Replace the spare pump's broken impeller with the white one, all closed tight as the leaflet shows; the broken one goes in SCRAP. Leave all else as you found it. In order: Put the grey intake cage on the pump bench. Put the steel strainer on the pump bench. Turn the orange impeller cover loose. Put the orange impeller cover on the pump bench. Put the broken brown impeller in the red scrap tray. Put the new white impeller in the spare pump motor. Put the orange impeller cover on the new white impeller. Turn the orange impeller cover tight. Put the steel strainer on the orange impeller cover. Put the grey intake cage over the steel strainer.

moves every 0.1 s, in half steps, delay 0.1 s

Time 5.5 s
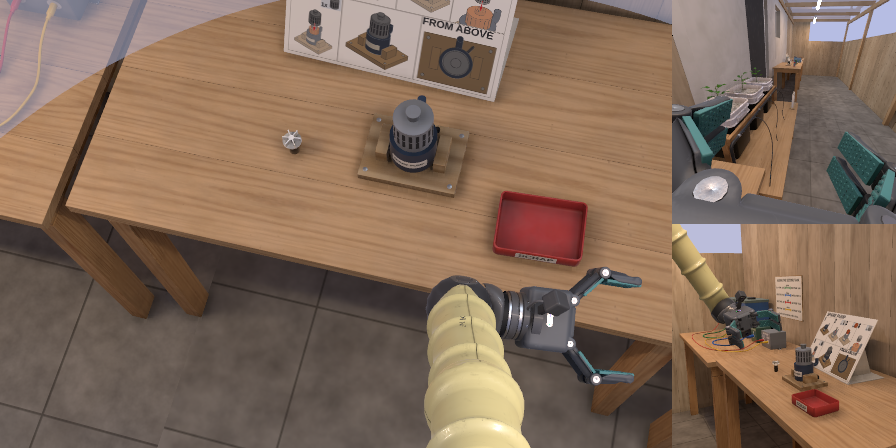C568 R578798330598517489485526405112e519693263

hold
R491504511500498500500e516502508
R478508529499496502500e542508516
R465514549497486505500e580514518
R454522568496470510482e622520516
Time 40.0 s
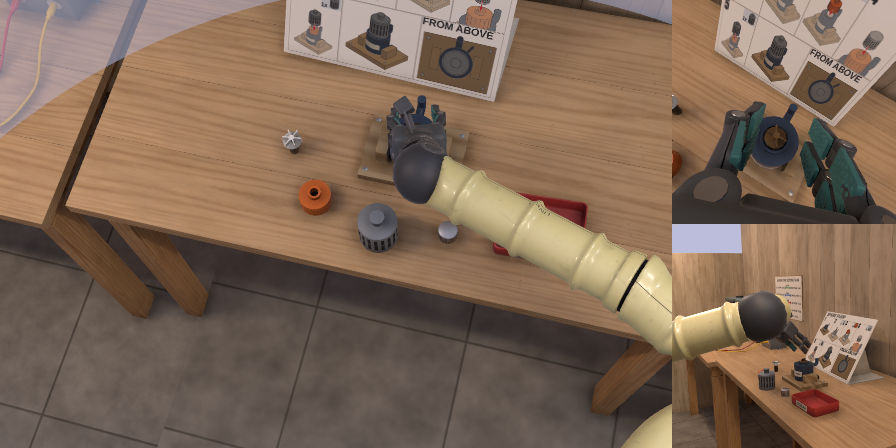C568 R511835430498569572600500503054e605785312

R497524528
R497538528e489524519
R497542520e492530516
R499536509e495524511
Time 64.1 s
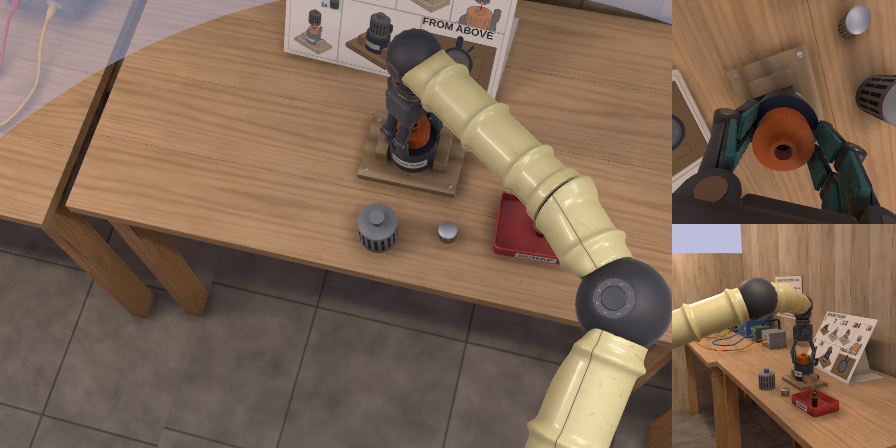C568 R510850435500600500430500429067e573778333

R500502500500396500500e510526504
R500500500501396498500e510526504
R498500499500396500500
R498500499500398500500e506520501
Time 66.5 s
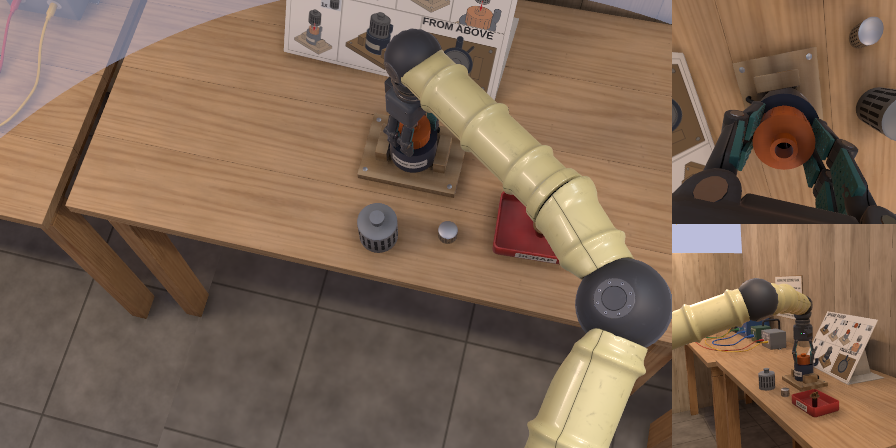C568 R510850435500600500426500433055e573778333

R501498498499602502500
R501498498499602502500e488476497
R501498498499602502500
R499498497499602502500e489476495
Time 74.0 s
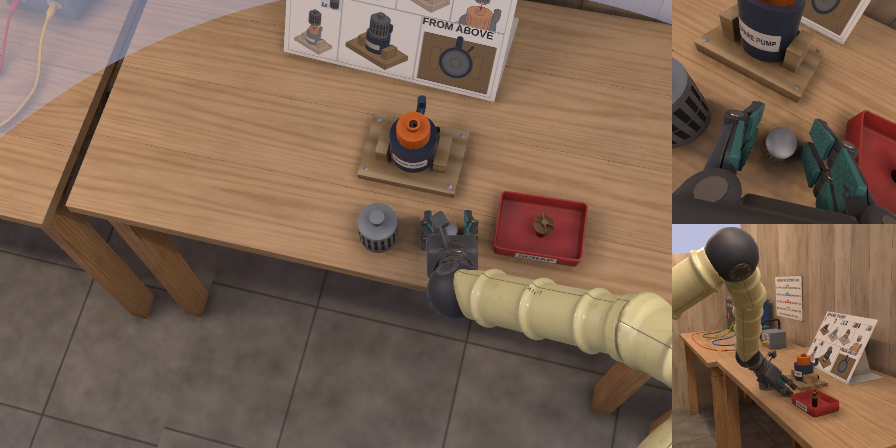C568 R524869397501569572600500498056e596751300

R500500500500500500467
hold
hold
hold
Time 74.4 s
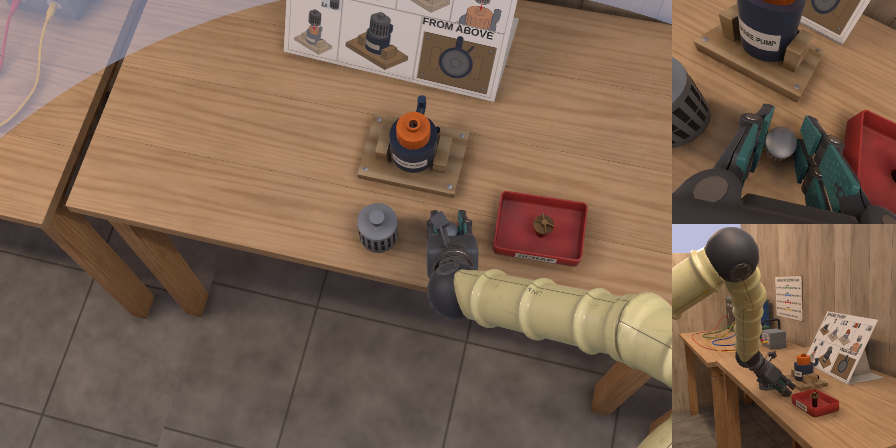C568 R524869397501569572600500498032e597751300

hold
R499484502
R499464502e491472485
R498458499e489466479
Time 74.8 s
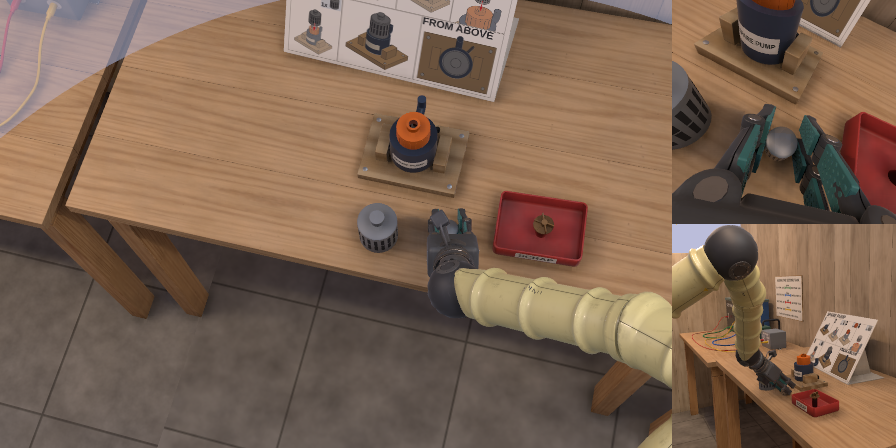C568 R524867397501569572600500498032e596750299

R498462499e488468481
R500478500e493482489
R500490500e498494496
hold
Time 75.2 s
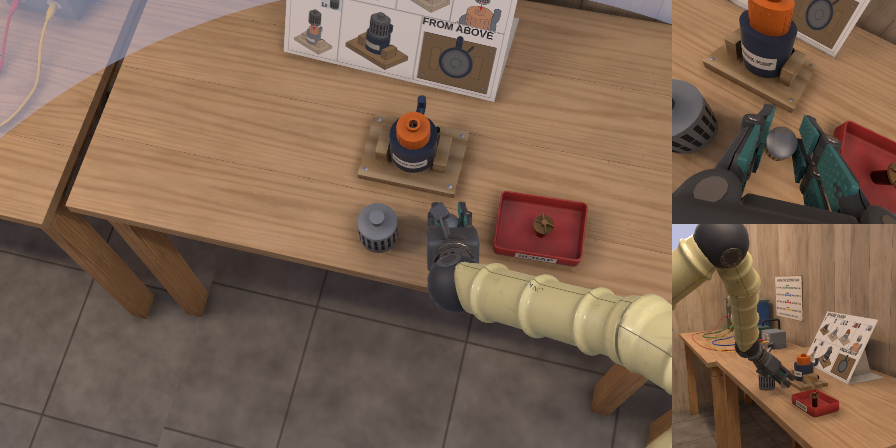C568 R524860397501569572600500498032e594743296

hold
R497476505
R494448513
R487426532498498499500e458442481
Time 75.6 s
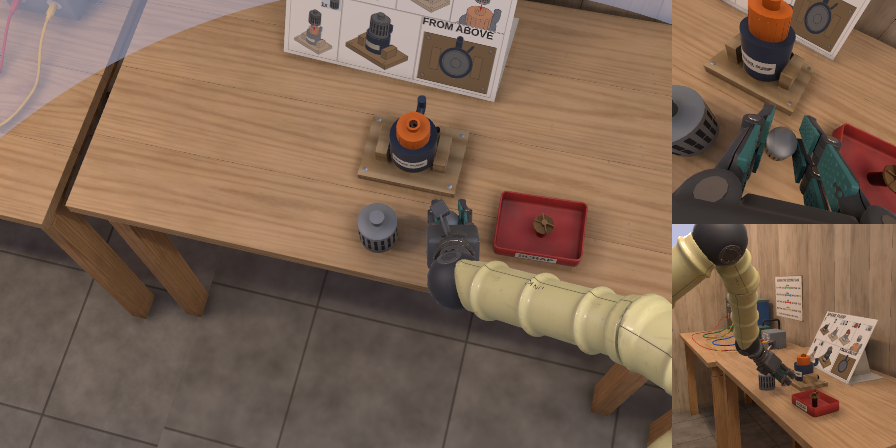C568 R524857397501569572600500498032e594742295

R481418554501496498500e443440489
R474422573500496500500e428444503
R471430583500496500500e425456515
R468440591e425470527
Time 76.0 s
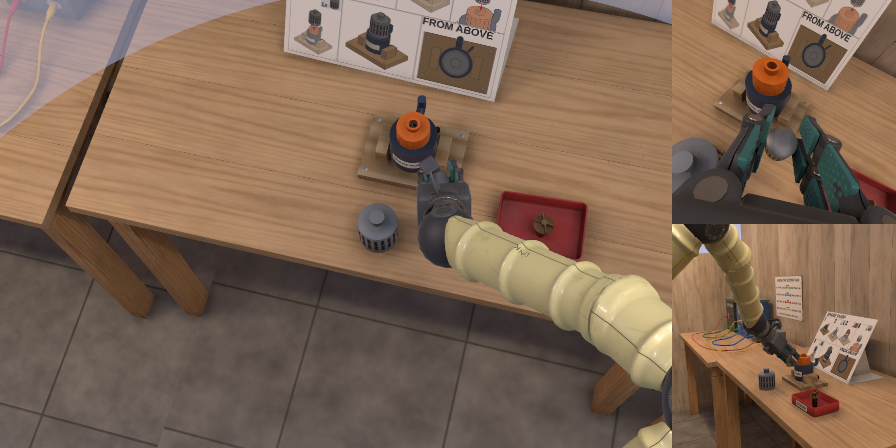C568 R519840410500570572600500500032e581729293

R469452593e429484536
R470470592502496501500e438502544
R472488584e454516549
R480510556e477524542
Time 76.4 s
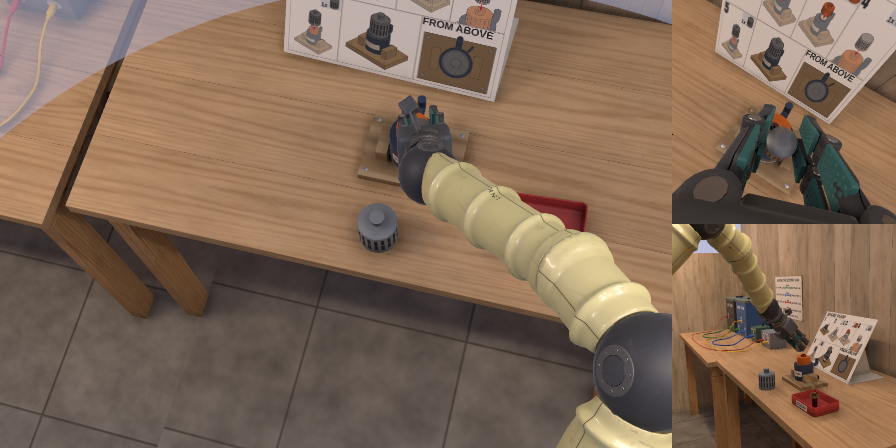C568 R512832430498570572600500502032e565725300

R491524527501500498500e494524529
R498518508e502516515
R500506500e502506504
Re502500501
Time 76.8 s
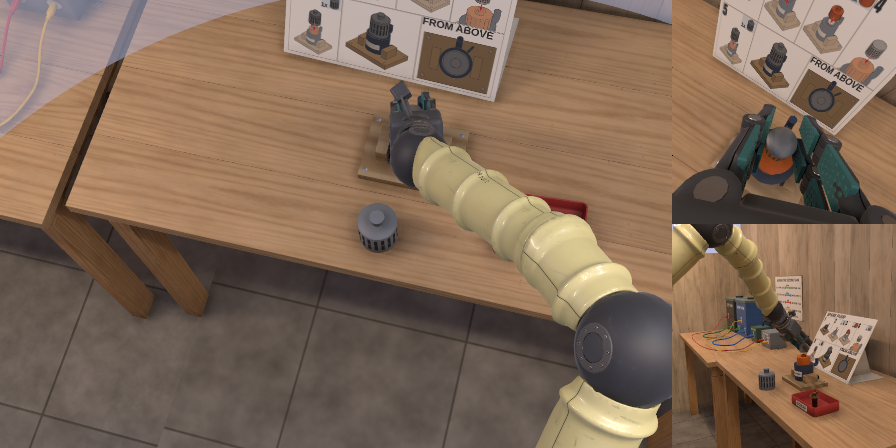C568 R510835436498569572600500503032e562729307

hold
R500502500
R502508501
R503514499
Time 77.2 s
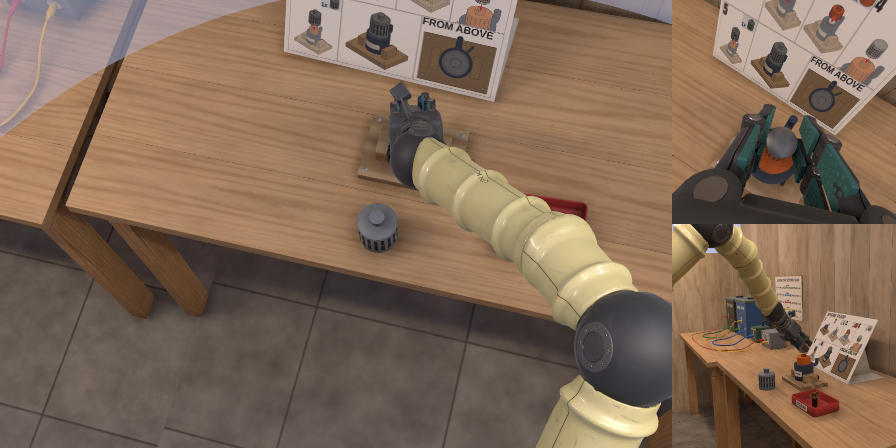C568 R510835436498569572600499503032e562729307

R501516498
R500514500
hold
hold
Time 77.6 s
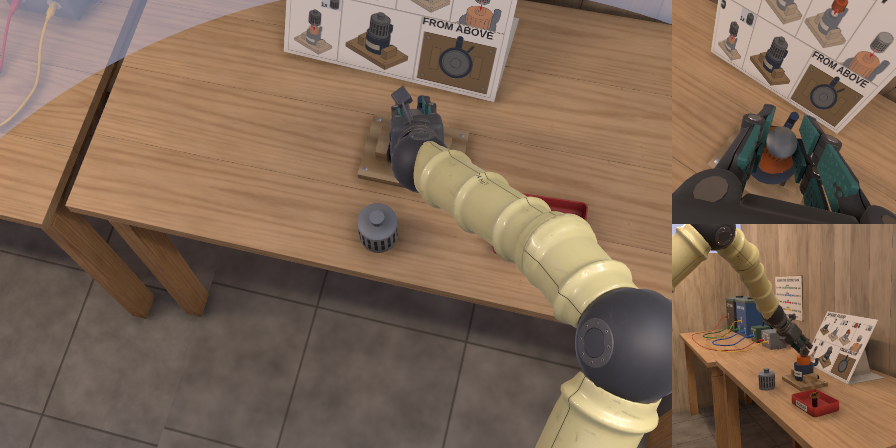C568 R511839436498569572600500503032e562731308

R498500499
hold
R500502500
R500506500
R500512500500500500518
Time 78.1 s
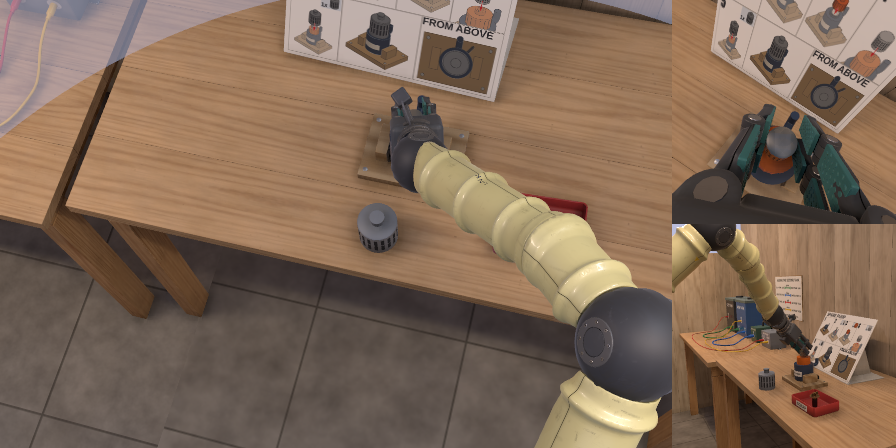C568 R511839436498569572600500503032e562731308

hold
hold
hold
R499496497
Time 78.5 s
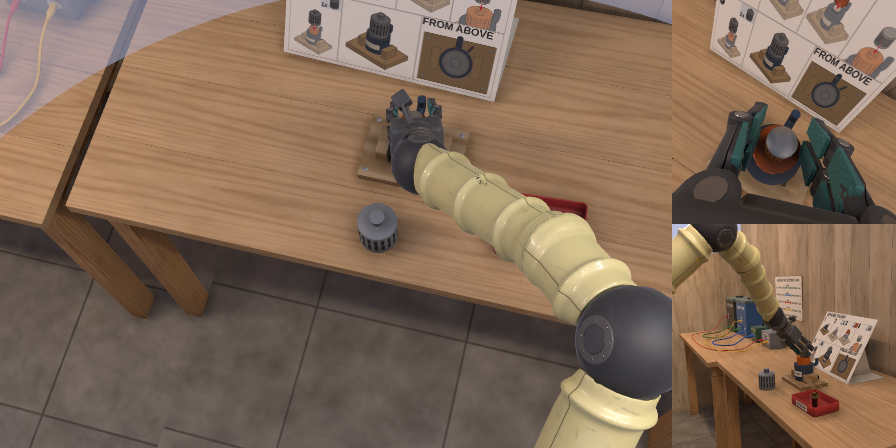C568 R511840436498569572600500503050e563732309

R499482490
R499468478500500500540
R493466458500500500540e507472465
R486476442500498500540e517474461
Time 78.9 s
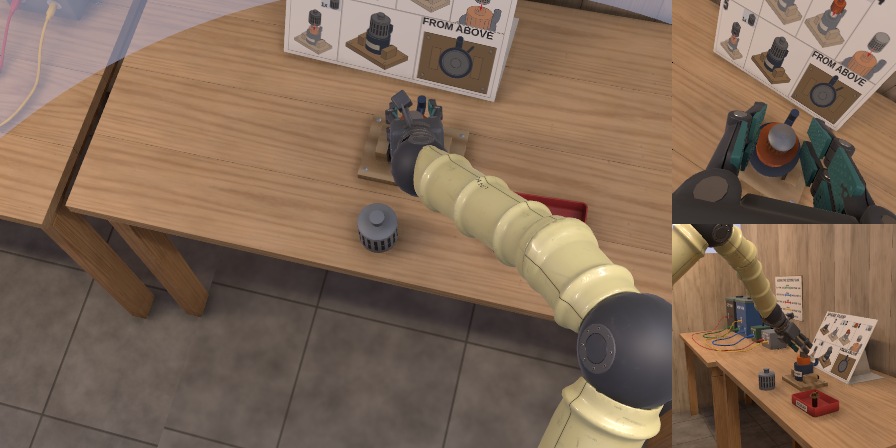C568 R510836432498569572600500503058e562729306

R478500425500496500526e522482464
R473520413500496500500e528492473
R468532410e532504482
R469538413499496502500e533510488
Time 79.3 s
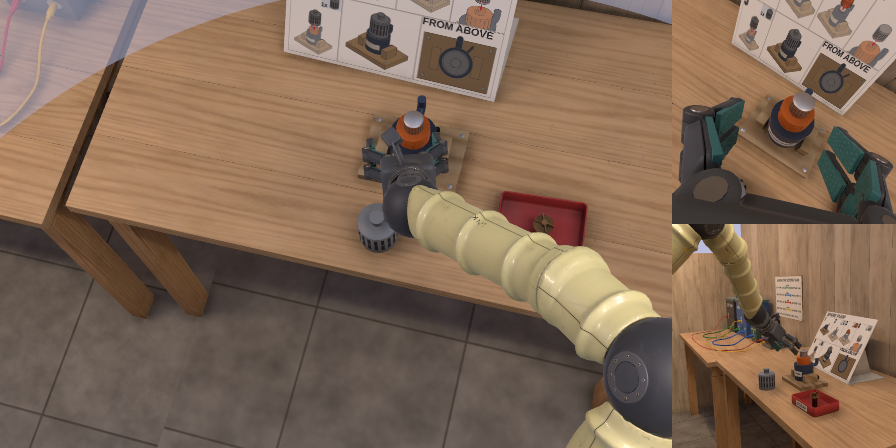C568 R505837415497569572600499505094e567725299

R467542412e531516495
R468542415498496499500e531518500
R470540418498496499500
R473536425
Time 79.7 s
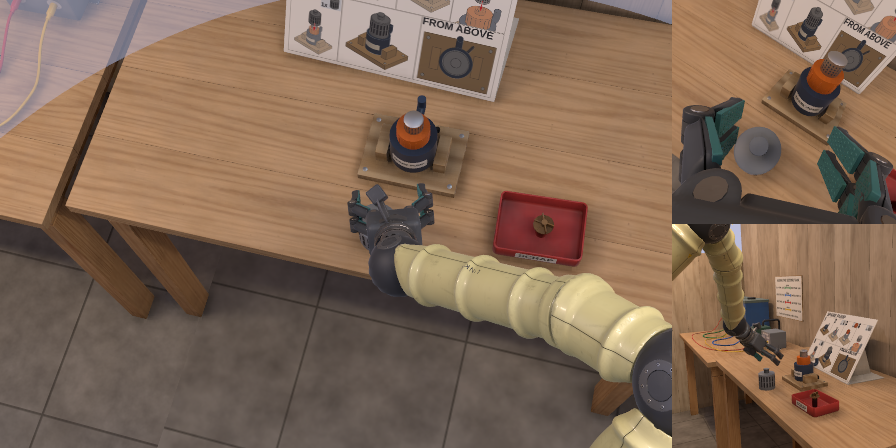C568 R499845396495569572600500508094e575728297

R479526443500498500500
R484516462
R493508481
hold
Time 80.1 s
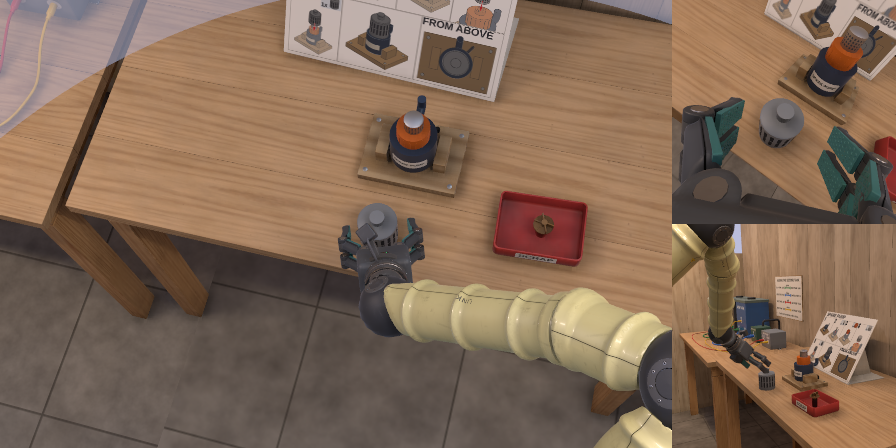C568 R495850385494569572600500509094e577731298

hold
R500500500
R499502502
R497516512
R499532525
R499546537e502544543
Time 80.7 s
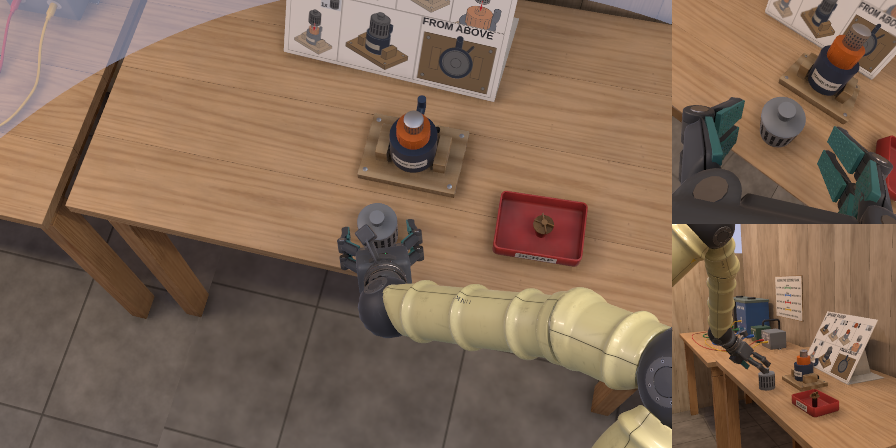C568 R495851386494569572600500509094e577732300

R497550540e501550548
R495550539e498548546
R496546537e497544540
R498536529e497536531
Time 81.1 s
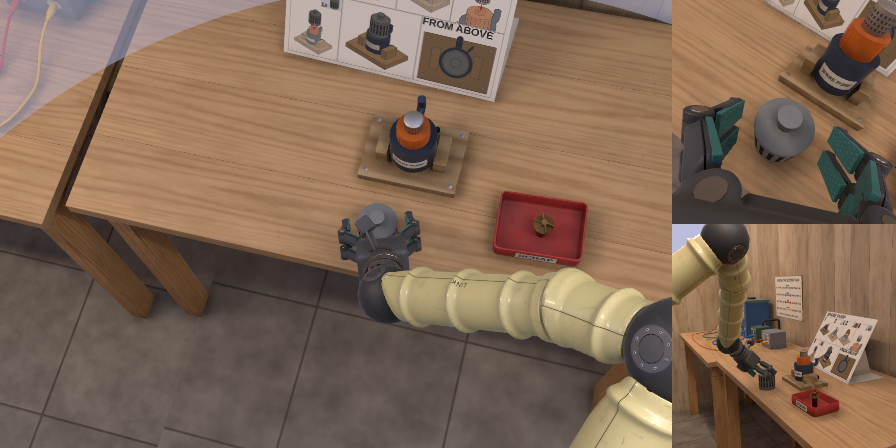C568 R494862394494569572600500509094e576742309

R498524518e499524521
R498512508e501512510
Re501504503
hold
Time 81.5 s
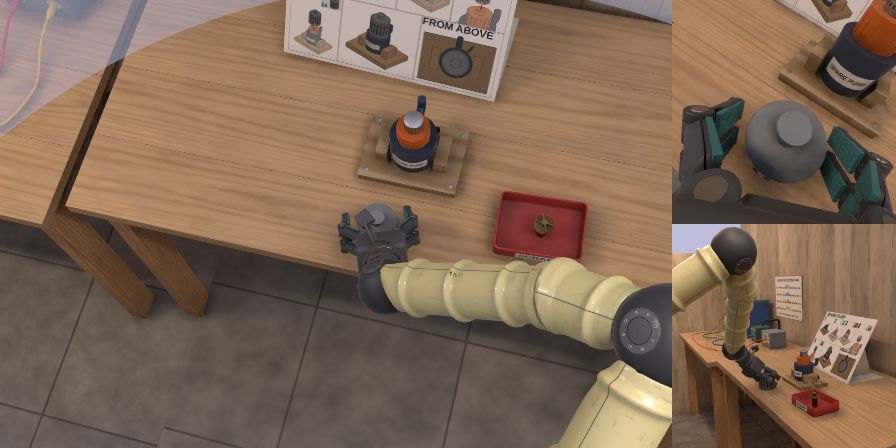C568 R493868399494569572600500509094e576747314

R500498500500500500464
hold
R500500500
hold
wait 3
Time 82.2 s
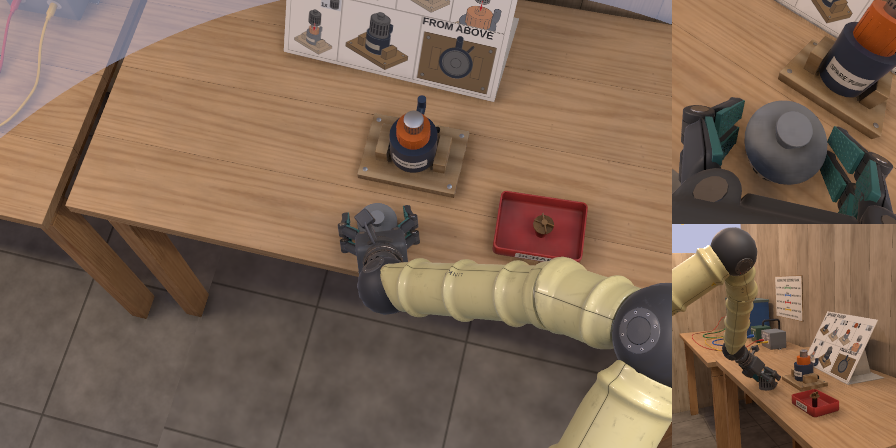C568 R493868399494569572600500509091e576747314

hold
R500496500
R500480500
R500462500
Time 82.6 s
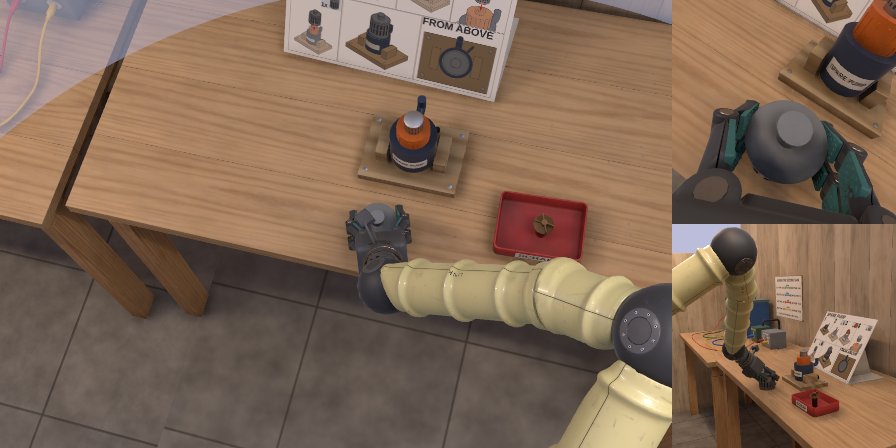C568 R494868399494569572600500509067e576747314

R500458500
R498466499
R500480500
hold
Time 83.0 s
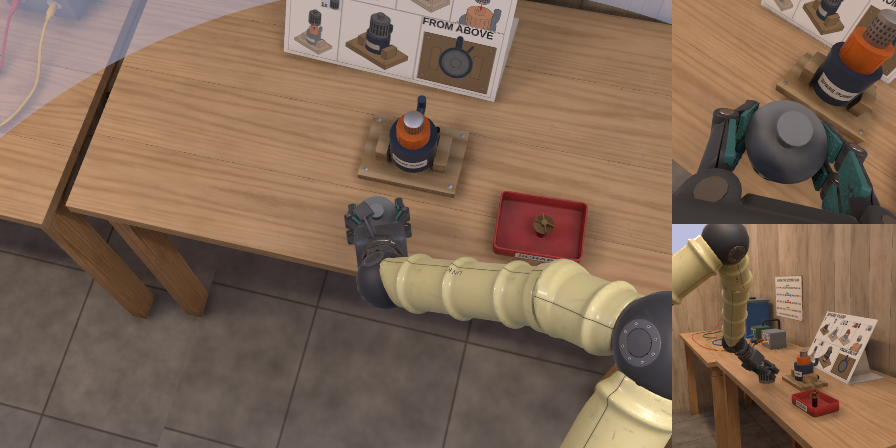C568 R493860399494569572600500509067e574740310

hold
hold
R499476502e500486488
R501450505e492464471
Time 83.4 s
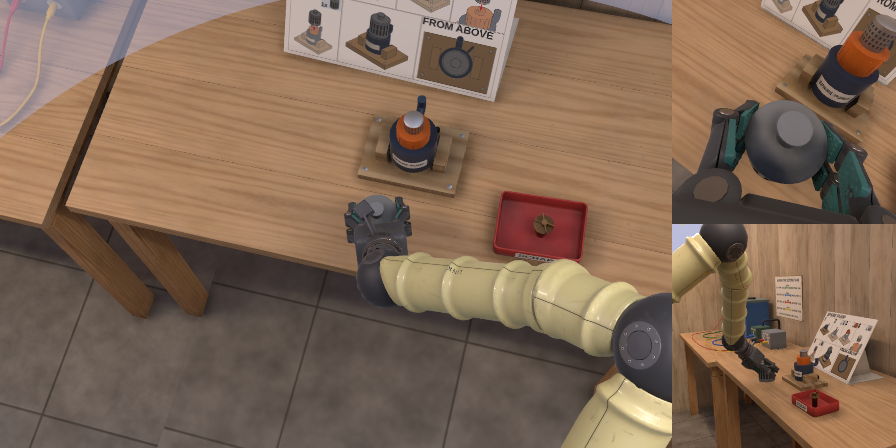C568 R494859399494569572600500509067e574739309

R506424513500502500500e479442457
R510410525500504500500e472434450
R518410544e465436453
R526418558500502500500e464450464
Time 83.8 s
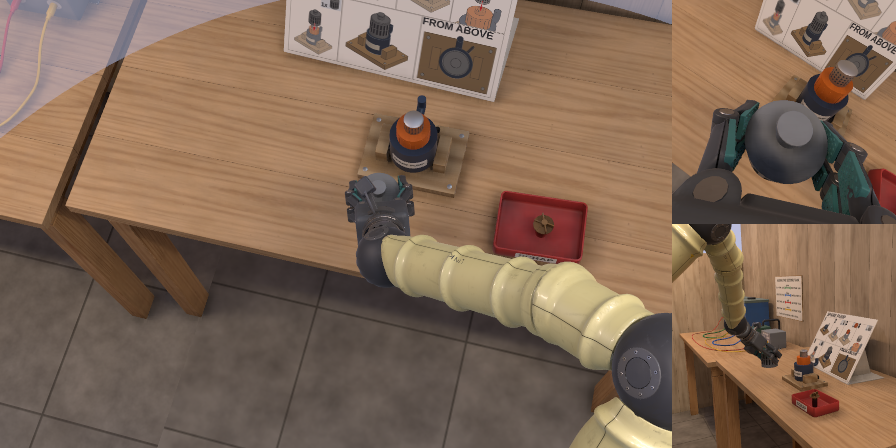C568 R496842403495569572600500507067e570728301

R533430572500504500500e466466479
R537444581500504500500e470482496
R540460588500504500500e477498514
R541476591500504500500e488516528
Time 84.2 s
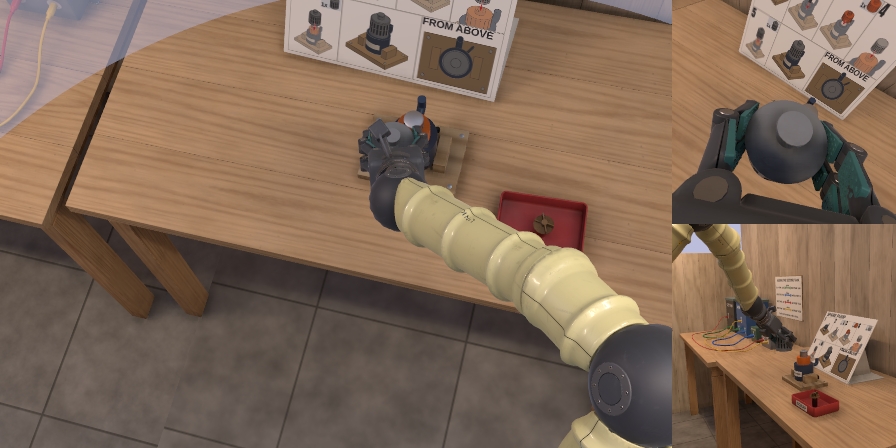C568 R503828420497570572600500505067e563720296

R539502582e498530538
R534524568503502499500e503536542
R518540539e503534537
R506548513
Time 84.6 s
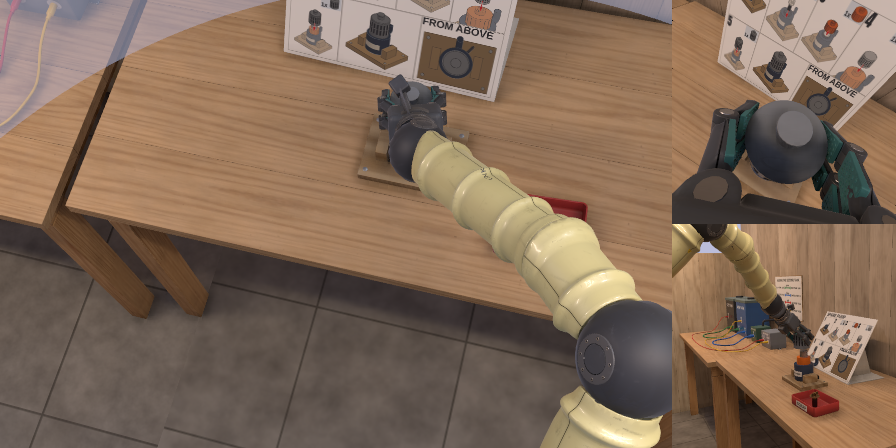C568 R510829436498570572600500503067e561726303

R500542500
R499532497
R499524497
R500518500
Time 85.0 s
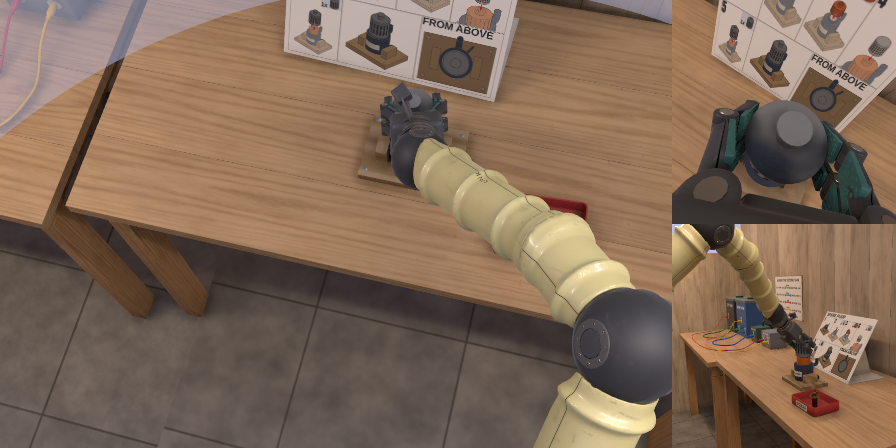C568 R510838437498569572600500503067e562730308

R500510500
hold
hold
hold
R498516499
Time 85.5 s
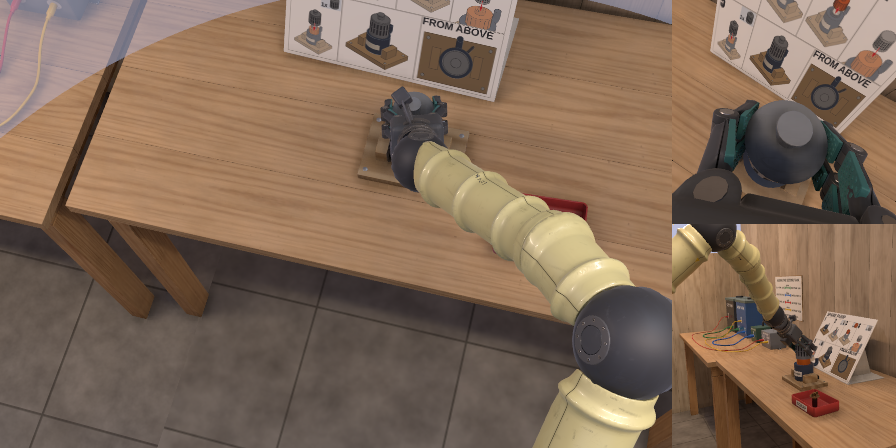C568 R510839437498569572600500503067e562732309

R500530500
R500532500
R500524500e512518512
R498518499e511516509
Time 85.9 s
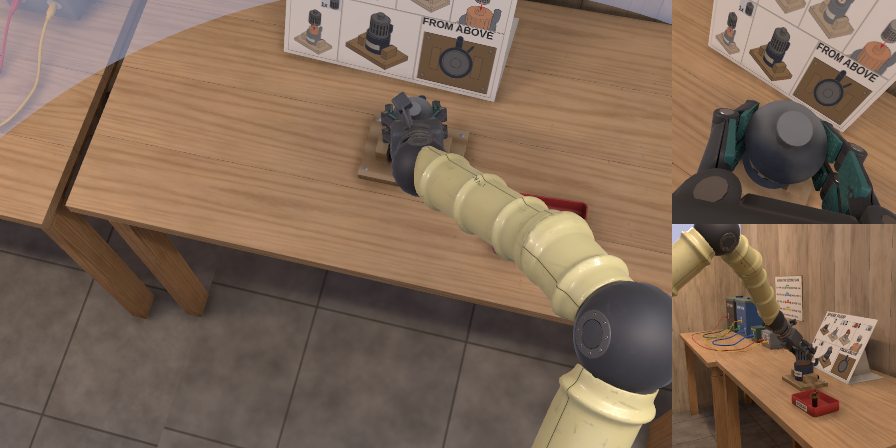C568 R511844437498569572600500503067e563734311

R500518500e506514509
R500524500e505516510
R500528500e505516510
R500520500e500510507
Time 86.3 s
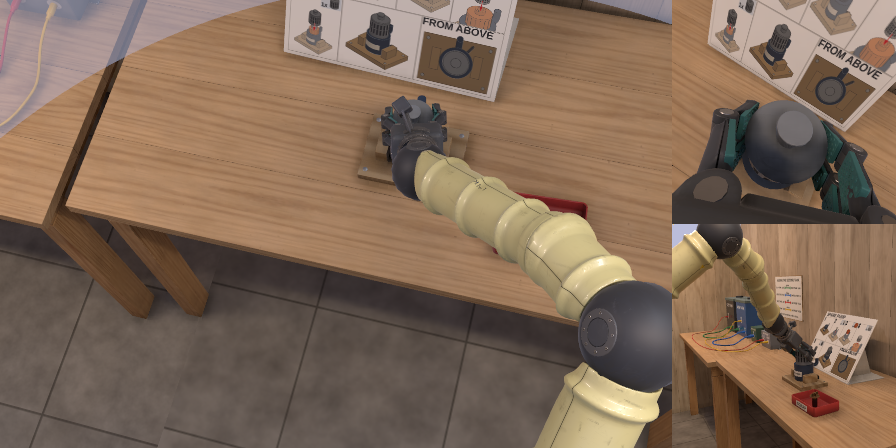C568 R510846437498568573600500503068e565737312

R500510500e495500501
R500502500e492494498
R500496500e490492496
R500494500e492492498
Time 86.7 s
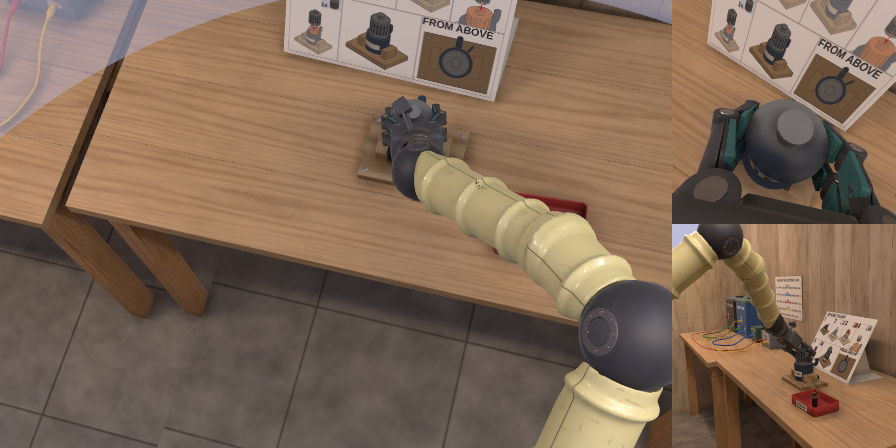C568 R510846437498569573600500503067e565737312

Re496494500
hold
hold
R500496500
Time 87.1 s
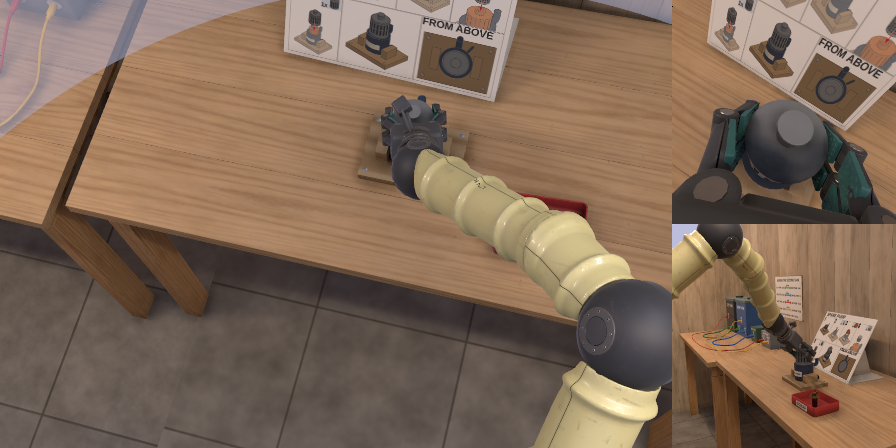C568 R510846437498569572600500503067e564736312

R500500500500500500523
hold
hold
hold
